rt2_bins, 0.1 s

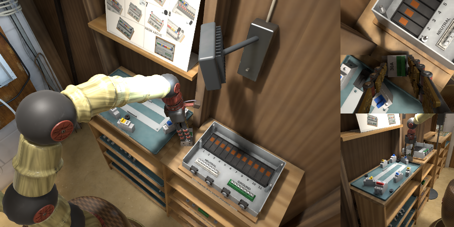R 571 -118 68, 14 -22 -97, -85 -52 0, 49. Base. Camera 65 -386 919, 51 35 -79, 55 -84 -1

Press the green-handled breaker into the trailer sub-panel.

0 128 128 128 128 128 128 191 128 128 128
